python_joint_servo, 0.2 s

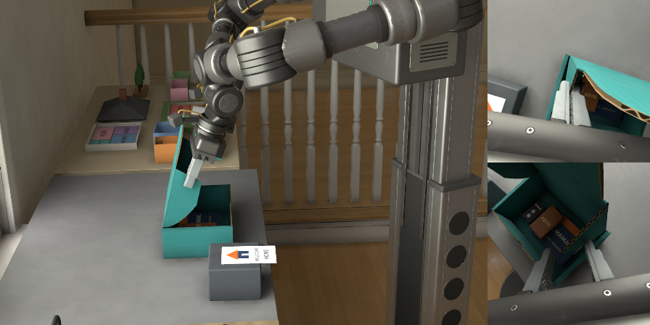R joints 27 65 -67 130 -25 -42 -106, 397 -264 163, 49 34 -80, 57 -82 0, 43. L joints 79 -6 -105 88 -69 -32 -16, 502 -70 185, 36 -13 -92, -30 -96 2, 2. Torso joints 889. Base. Camera 1052 1465 863, -38 -85 -36, -91 42 -3
right.servo_j([0.474, 1.140, -1.177, 2.264, -0.433, -0.728, -1.842])
right.gripper.move(0.043)
left.servo_j([1.378, -0.099, -1.828, 1.540, -1.198, -0.567, -0.273])
left.gripper.move(0.002)
torso.move(0.889)
base.move(0.000, 0.000, 0.000)

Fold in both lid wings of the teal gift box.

right.servo_j([0.324, 1.184, -1.172, 2.226, -0.191, -0.535, -2.160])
right.gripper.move(0.049)
left.servo_j([1.330, -0.073, -1.903, 1.680, -1.144, -0.819, -0.196])
left.gripper.move(0.000)
base.move(0.000, 0.000, -0.001)
